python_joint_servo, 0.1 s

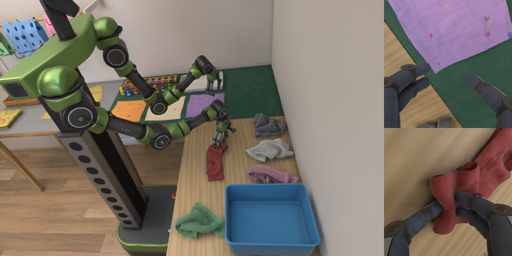R joints -36 34 58 4 -78 163, 539 100 23, -25 -34 -91, -55 -72 42, 15, tips 0 -15 144, 12 17 146, -12 17 146. L joints 22 13 112 -21 -90 -152, 516 435 151, 0 0 -100, 56 83 0, 49, tips 0 34 145, 12 -32 147, -12 -33 147. Torso joints 628. Base. Camera 651 -893 1062, -18 73 -66, 98 9 -17
right.servo_j([-0.627, 0.598, 1.010, 0.077, -1.355, 2.838])
right.gripper.move(0.015)
right.move_thumb(0.000, -0.015, 0.144)
right.move_index(0.012, 0.017, 0.146)
right.move_middle(-0.012, 0.017, 0.146)
left.servo_j([0.376, 0.221, 1.952, -0.368, -1.567, -2.655])
left.gripper.move(0.049)
left.move_thumb(0.000, 0.034, 0.145)
left.move_index(0.012, -0.032, 0.147)
left.move_middle(-0.012, -0.033, 0.147)
torso.move(0.628)
base.move(0.000, 0.000, 0.000)

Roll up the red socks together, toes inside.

right.servo_j([-0.645, 0.594, 1.025, 0.088, -1.325, 2.836])
right.gripper.move(0.011)
right.move_thumb(0.000, -0.014, 0.144)
right.move_index(0.012, 0.014, 0.145)
right.move_middle(-0.012, 0.014, 0.145)
left.gripper.move(0.050)
left.move_index(0.012, -0.033, 0.147)
left.move_middle(-0.012, -0.032, 0.147)
base.move(0.000, 0.000, 0.001)
